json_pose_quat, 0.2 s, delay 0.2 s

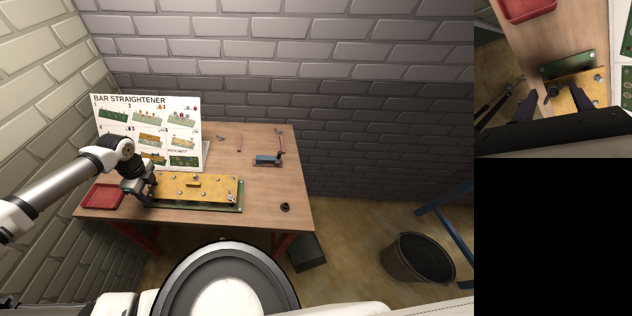R 601 252 78, 0 -1 -100, 97 -26 0, 61. Base. Camera 247 -10 629, 64 -9 -76, -13 -99 0
{"arm": {"position": [0.601, 0.252, 0.078], "rotation": [0.004, 0.793, 0.609, -0.002], "gripper": 0.061}, "base": [0.000, 0.000, 0.000]}

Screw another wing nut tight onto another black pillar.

{"arm": {"rotation": [-0.001, 0.450, 0.893, -0.004]}}
